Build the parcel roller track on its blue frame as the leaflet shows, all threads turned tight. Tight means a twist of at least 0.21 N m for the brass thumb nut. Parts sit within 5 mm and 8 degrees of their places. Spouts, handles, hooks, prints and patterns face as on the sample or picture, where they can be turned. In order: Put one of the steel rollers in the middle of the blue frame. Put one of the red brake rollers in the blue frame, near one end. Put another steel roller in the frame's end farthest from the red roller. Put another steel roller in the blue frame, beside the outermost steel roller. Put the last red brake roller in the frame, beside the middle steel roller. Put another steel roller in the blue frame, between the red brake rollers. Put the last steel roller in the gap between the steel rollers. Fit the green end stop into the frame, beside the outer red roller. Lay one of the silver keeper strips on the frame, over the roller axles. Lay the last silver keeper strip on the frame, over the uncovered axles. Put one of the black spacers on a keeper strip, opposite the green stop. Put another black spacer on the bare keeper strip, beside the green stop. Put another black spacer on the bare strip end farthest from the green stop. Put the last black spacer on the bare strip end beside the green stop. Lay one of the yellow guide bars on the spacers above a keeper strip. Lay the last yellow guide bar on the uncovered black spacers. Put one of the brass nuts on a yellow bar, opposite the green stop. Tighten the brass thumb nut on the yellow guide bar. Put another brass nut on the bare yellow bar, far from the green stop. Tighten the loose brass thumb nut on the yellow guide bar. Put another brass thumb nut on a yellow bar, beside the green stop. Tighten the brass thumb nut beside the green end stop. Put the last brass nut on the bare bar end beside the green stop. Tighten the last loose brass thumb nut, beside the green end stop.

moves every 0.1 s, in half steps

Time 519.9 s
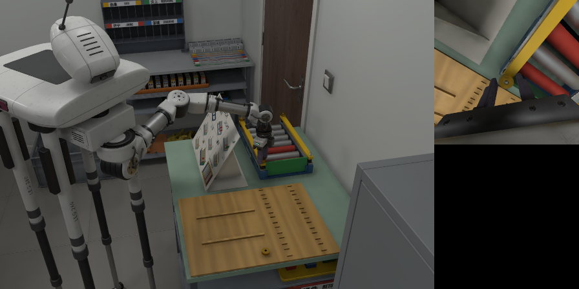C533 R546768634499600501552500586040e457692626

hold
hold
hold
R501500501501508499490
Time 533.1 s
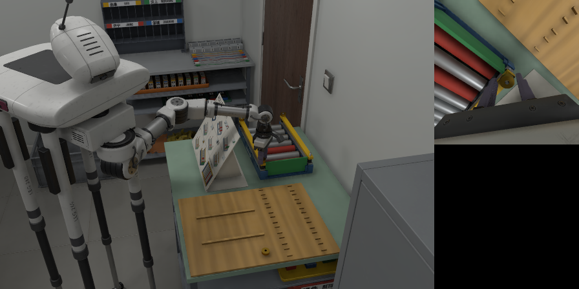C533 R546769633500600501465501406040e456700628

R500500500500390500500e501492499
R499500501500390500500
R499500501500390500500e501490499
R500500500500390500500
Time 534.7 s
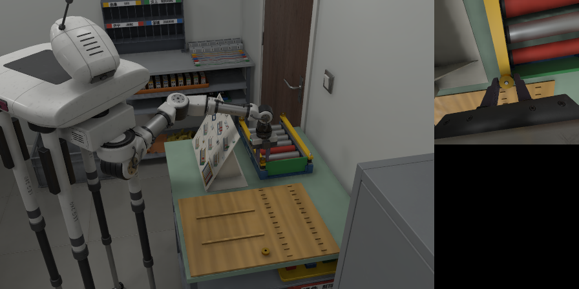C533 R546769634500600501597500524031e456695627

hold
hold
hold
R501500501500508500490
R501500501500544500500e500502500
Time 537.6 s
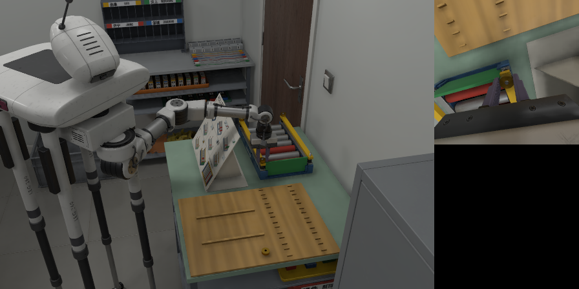C533 R546769633499600501400500492027e455702628

R500500500500534500500
R500500500500500500500
hold
hold
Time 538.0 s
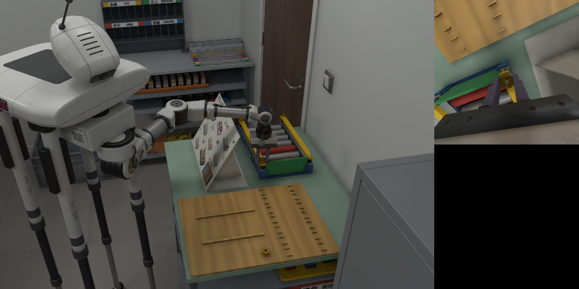C533 R546769633499600501400499499027e455703628

hold
hold
R500500500500498500515
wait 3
R500500500500498500500
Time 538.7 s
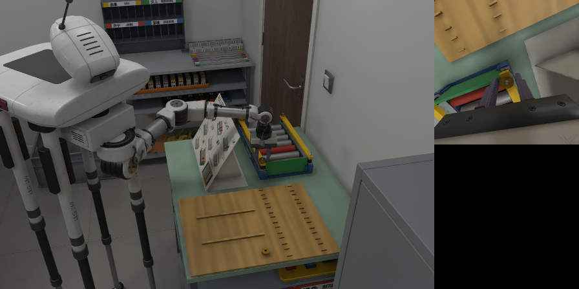C533 R546769633499600501400499499037e455703628

hold
hold
hold
R500488497
R499478490500496500500
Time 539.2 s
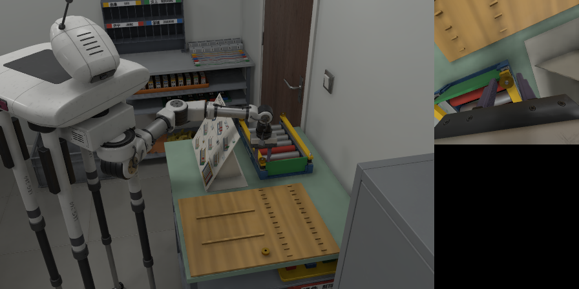C533 R546768633499600501400499498042e455703628

R498472466500484500500
R496476438500470500500e497476500
R497484409500458500500e503476497
R494494392500448500500e504482496
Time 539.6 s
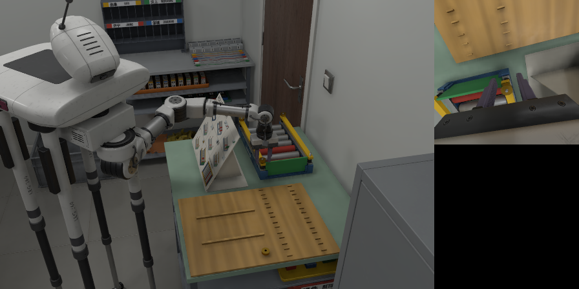C533 R545763622500600501402500479042e455698628

R494502384500444500500e512486492
R494502384499444501500
R496502382497444500500
R494502384499444499500e526492484
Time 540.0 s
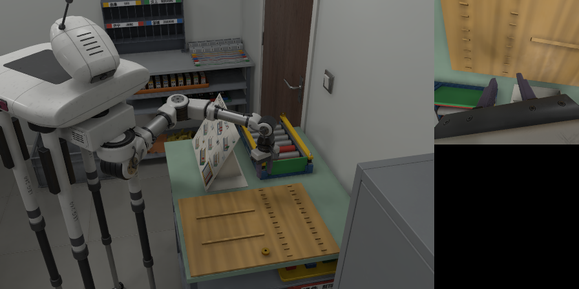C533 R544764601499600501415500447042e458696626

R494504384500444500500e532488478
R493506385499444501500e542492471
R494508384499444501500e540492470
R494508384499444501500e546494464
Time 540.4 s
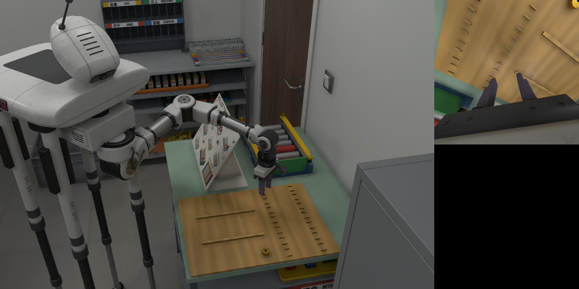C533 R542765574500600501447500415042e466694621

R496510385500444500500e546494462
R496512385500444500500e549498456
R496516385500444500500e551502452
R493518385499444499500e552506447
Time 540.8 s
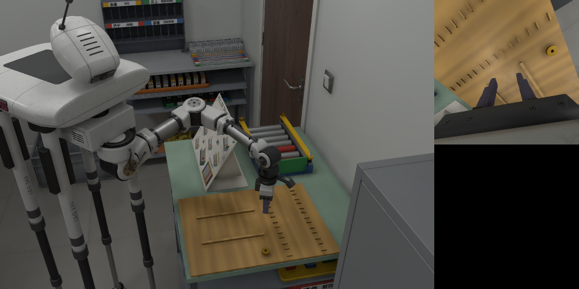C533 R541767553500600501479501402042e476694611

R494524387499444499500e552506442
R496532391500444500500e552510436
R495546399499444501500
R496556412499448499500
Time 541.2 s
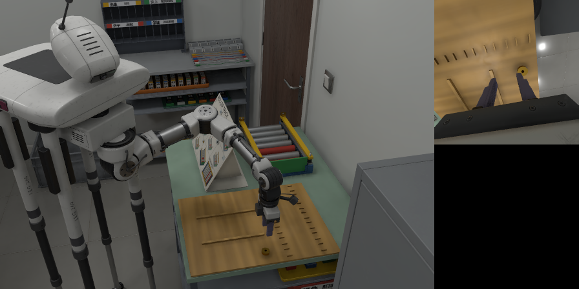C533 R540774527500600501523501403042e487696598

R497554439499458499500
R498540466500472500500
R499522487500486500500
hold
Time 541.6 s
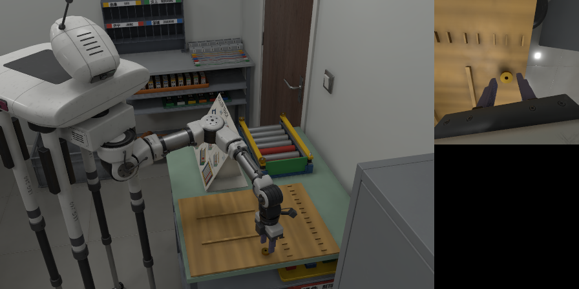C533 R539783518500600501544501410042e491701592

hold
R500500500
hold
R499504501
R496508501
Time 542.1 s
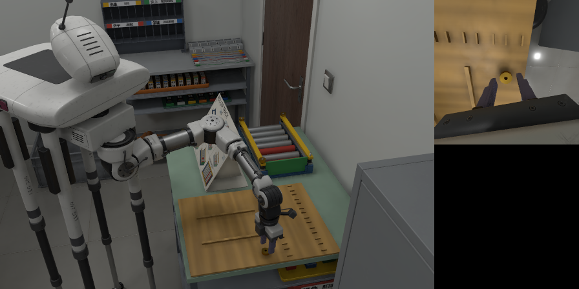C533 R539783518500600501544500410042e491701592

R494520500e500502500
R497528500
R499526501
R500518500
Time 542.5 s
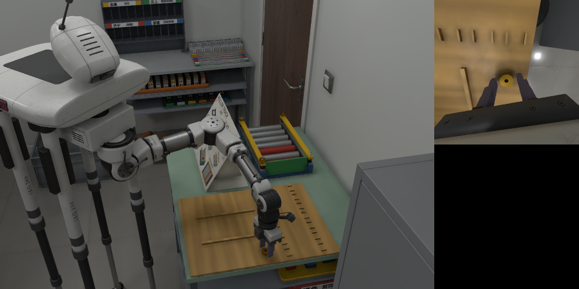C533 R539788518500600501544500410042e492703592

R500508500
hold
hold
R500500500500500500477
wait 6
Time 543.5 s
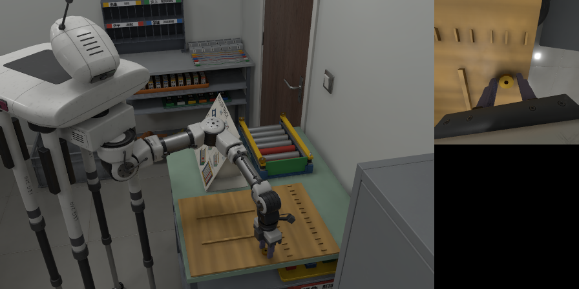C533 R539789518500600501544500410042e492704592

hold
hold
hold
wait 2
R500486500
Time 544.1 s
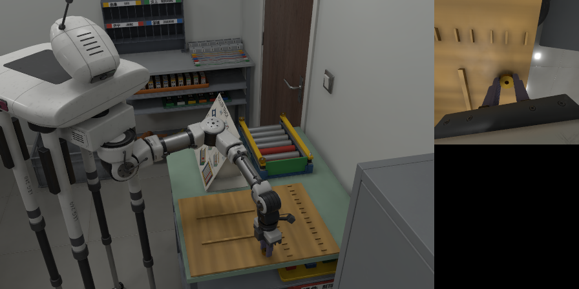C533 R539789518500600501544500410027e492704592

R500468500
R500438500
R500412500e491454508
R499394499e491442503
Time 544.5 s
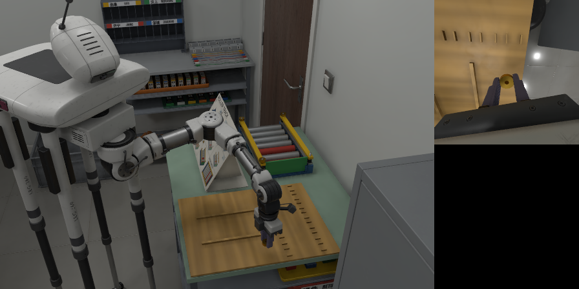C533 R539774518501600500544500410027e491698593

R500388497e489440503
R500386497e487444501
R500384497e489446497
R499384493e487442493
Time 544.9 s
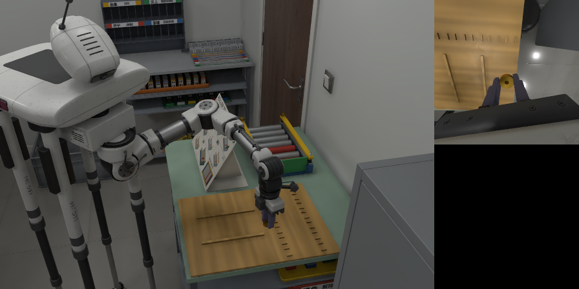C533 R539751518500600500544500410027e488686593

R499386490e489444488
R497386489e490448484
R498386486e496466482
R496392476e505482476
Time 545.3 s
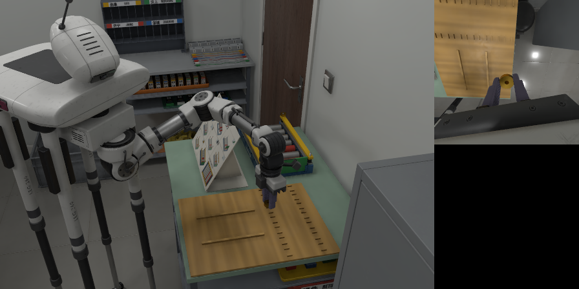C533 R538727515500600500544500410027e486676590

R494404467e508478468
R494430464e506474466
R494456470e504480472
R498482483e502492484
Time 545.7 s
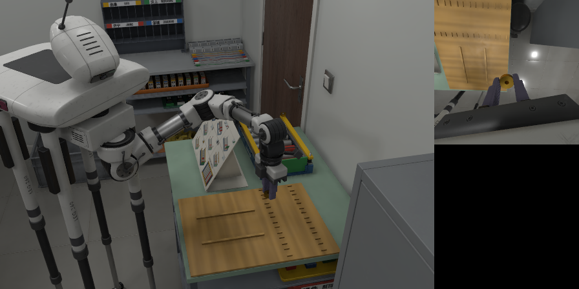C533 R537714508500600500544500410027e488672584

R500494494e500496494
hold
hold
hold
B498502499
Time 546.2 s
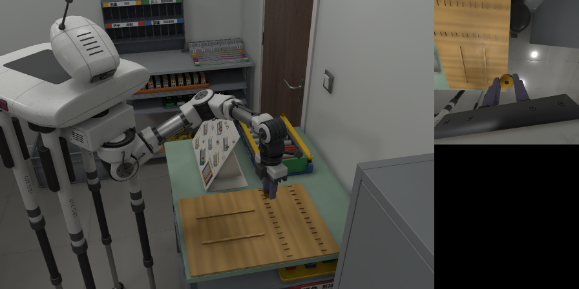C533 R537714508500600500544500410027e488671583

B494505498
B489508497
B485511496
R499498501 B481515495
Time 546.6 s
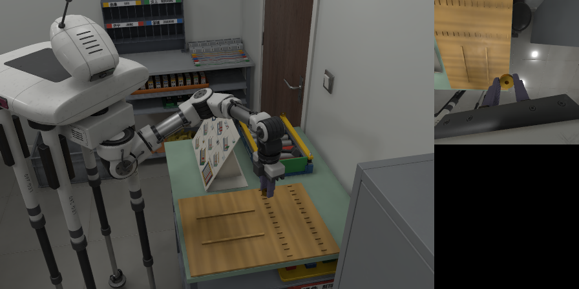C533 R535714511500600501543500410027e486671587

B477519494
B473522492
B469525491
B465528490
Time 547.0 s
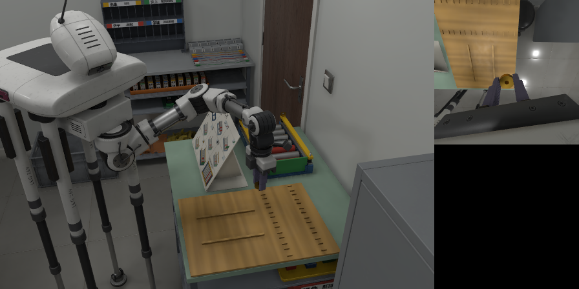C533 R529714521500600501541500409027e482671597

B461530489
B458533488
B455536487
B453538486
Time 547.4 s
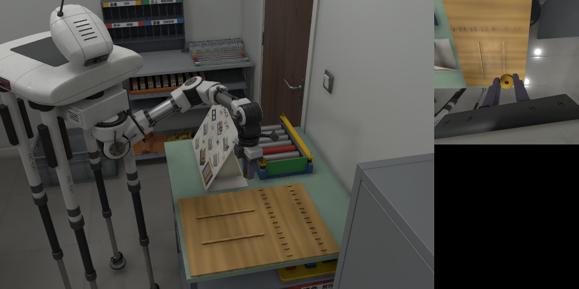C533 R522714534500600501539500408027e477671614

B450540486
B448542485
B445544485
B444545484
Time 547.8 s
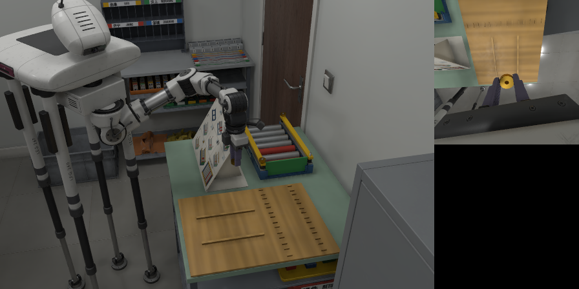C533 R512714553500600500535500406027e470671636

B442547484
B442548483
B441548483
B440548483
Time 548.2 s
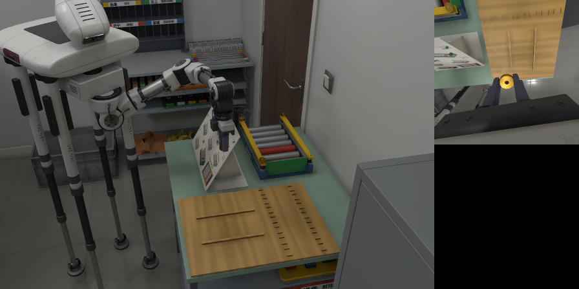C533 R502714576500600500530500405027e464671660

B440548483
B440548482
R500500500 B441548483
B441548483
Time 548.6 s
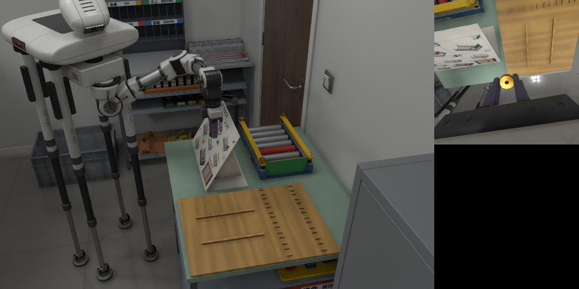C533 R491714602500600500525500403027e459671686

B443546484
B444545484
B446544484
B448542485
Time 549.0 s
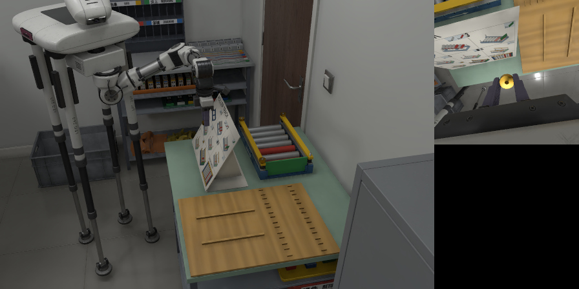C533 R485714623500600500521500402027e455671710

B450540486
B452538487
B455536487
B459533488
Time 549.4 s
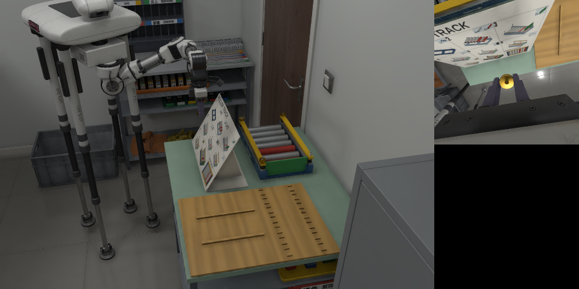C533 R479714643500600500517500401027e453671731

B462530489
B466527490
B469524491
B473521492
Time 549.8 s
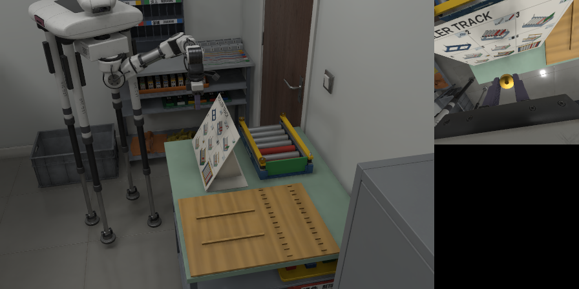C533 R474714660500600500514500401027e452671746

B477518494
B482515495
B486512496
B490508497
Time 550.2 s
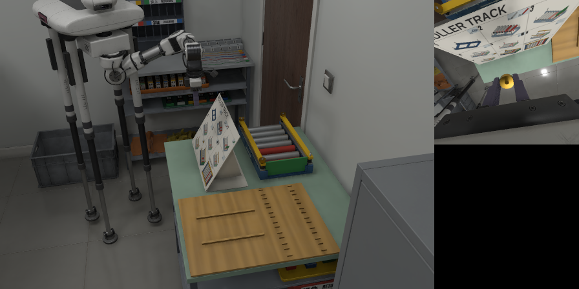C533 R473714667500600500512500401027e451671755

B494504498
B498502499
B502504501
B506508502
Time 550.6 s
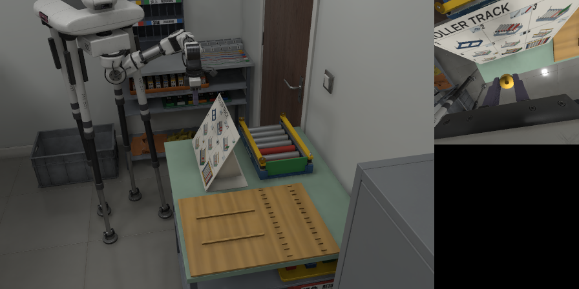C533 R473714669501600500512500401027e452671756

B509514502
B512519502
B514523503
B517527504
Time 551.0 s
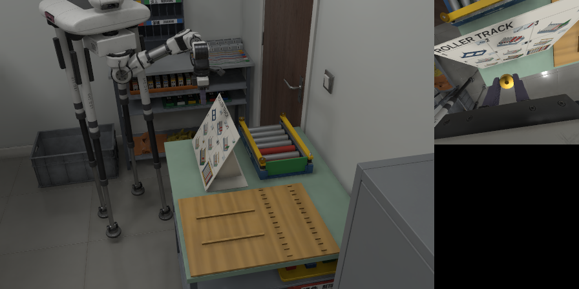C533 R482714671500600500512500401027e460671757

B520531504
B522534505
B524537505
B525540506
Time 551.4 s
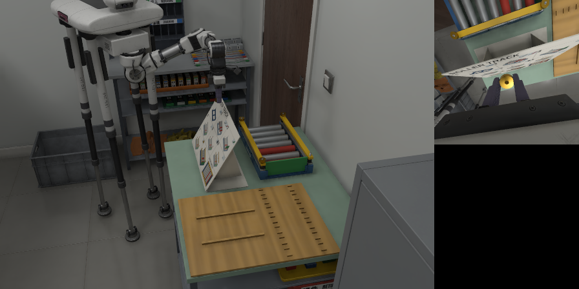C533 R500714674500600500514500401027e477671760

B527543506
B528544506
B529545506
B529546507
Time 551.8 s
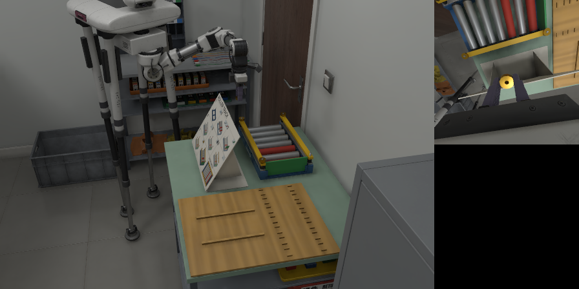C533 R521714677500600500515500401027e499671764

B529546507
B529545507
B529544506
B528543506
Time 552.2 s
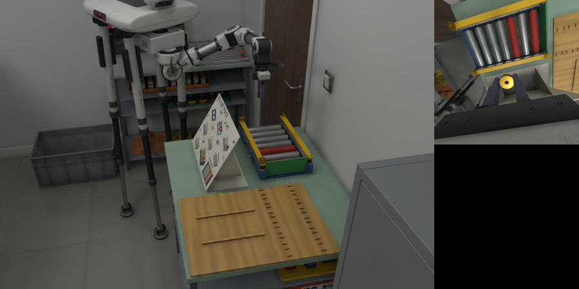C533 R546714683500600500517500402027e522671769

B526542506
B525539506
B523536505
B521532504
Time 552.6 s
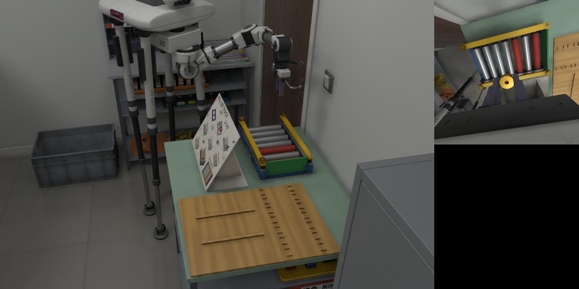C533 R570714688500600500519500402027e542671773

B518529504
B516525504
B513520503
B510516502
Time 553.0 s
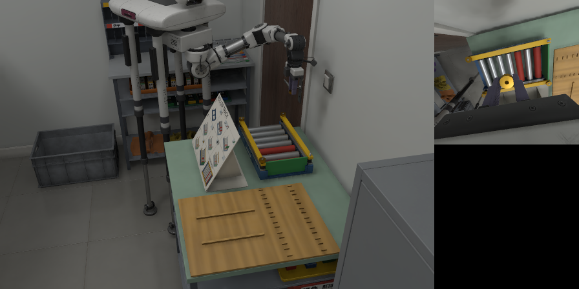C533 R584714692500600500520500402027e555671776

B507511501
B504506501
hold
hold
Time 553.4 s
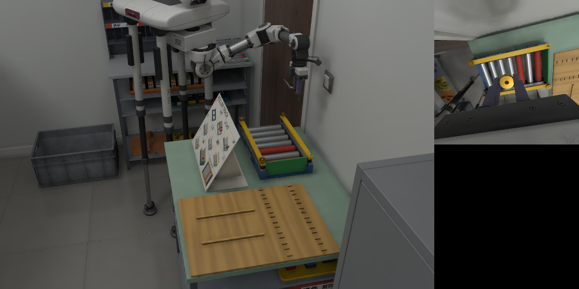C533 R588714692500600500520500402027e559671777

hold
hold
hold
R503500483500492500500
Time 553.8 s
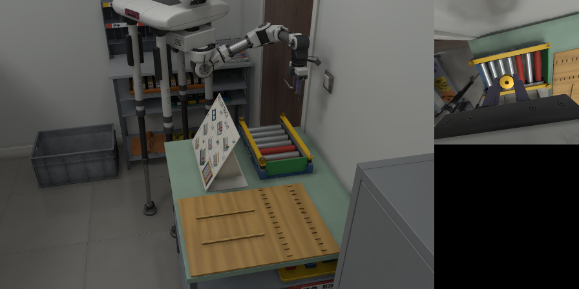C533 R587714692500600500520500402027e559671777

R508500465500484500500
R516504437500470500500
R524508416500458500500
R527514401500452500500e503506398
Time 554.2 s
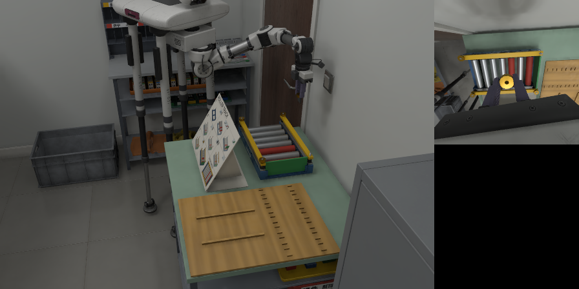C533 R590714681500600501539501408027e560672765

R528522399498450499500e499508393
R525532403499450497500
R525544407499450497500
R522560415498450499500
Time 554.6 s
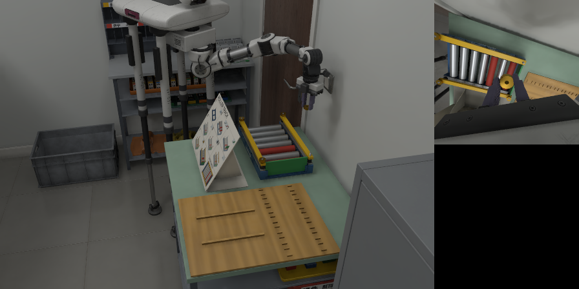C533 R595721661500600501569501427027e559676743

R521574426500448500500
R517586440500448500500
R514592452499450497500e494544449
R510598466499450497500e497542470
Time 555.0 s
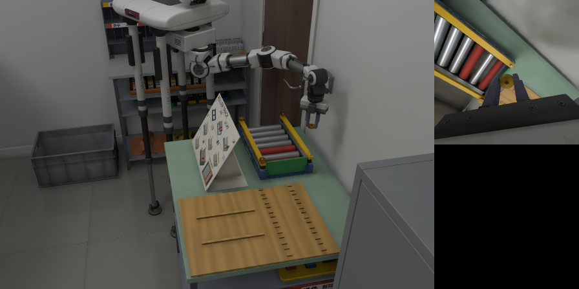C533 R599737648500600501590500457027e558686728

R508594476498454499500e501542479
R503578488500464500500
R501552494500476500500
R499524497498488499500
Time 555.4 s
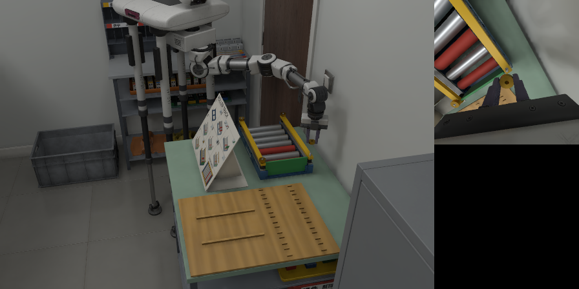C533 R600753644500600501598500482027e558693725

hold
hold
hold
hold
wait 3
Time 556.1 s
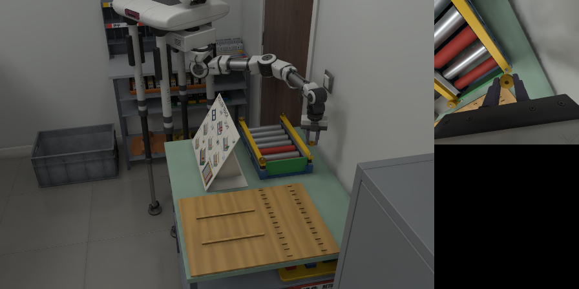C533 R600754644501600500599499484027e558693725

hold
R500510500
R500524500
R500538500
R500542500
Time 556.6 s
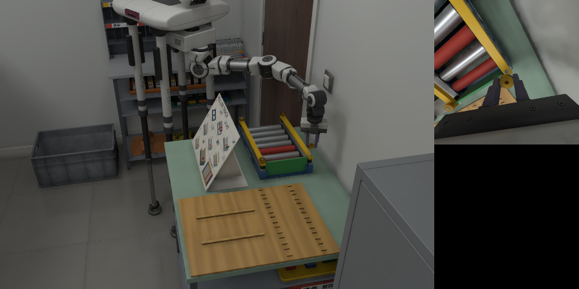C533 R600757644501600500599499484027e559696725

R499536502502500501500
R500524500
R500514500
R500510500
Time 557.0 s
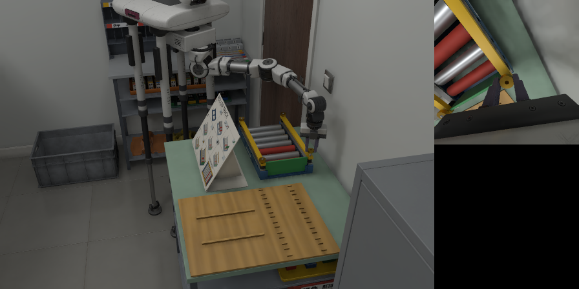C533 R600764644500600501599500484027e559699725

hold
hold
hold
R500500500
R500504500
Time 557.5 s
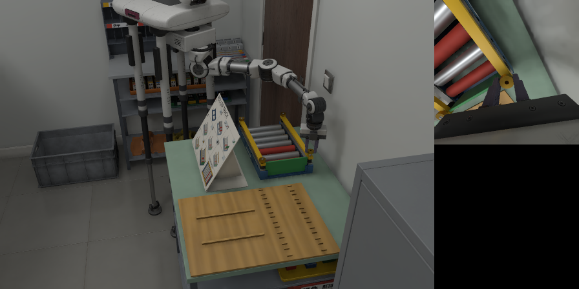C533 R600765644500600501599500484027e559699725

R500508500
R500510500
R500508500
R500506500500506500500
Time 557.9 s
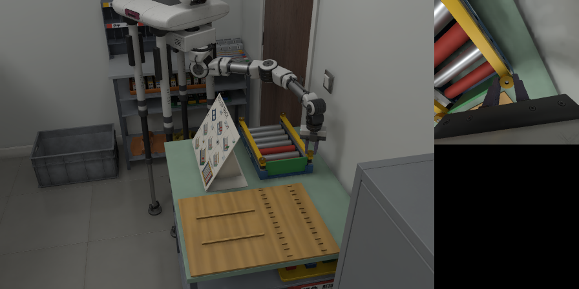C533 R600767645500600501599500483027e559700725

R500502500500540500500e499496497
R501502498500578500500
R501502498500598500500
R501502498500602500500e500506500
